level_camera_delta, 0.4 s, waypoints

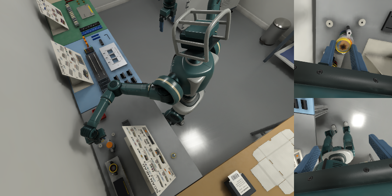R 103 652 854, 0 100 0, 65 0 76, 110. L -349 972 180, 0 100 0, 88 0 47, 33. Base. Camera 2004, -4 90 44, 100 5 0

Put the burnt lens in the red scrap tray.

R500500500 L445538628501500500496 B500500500
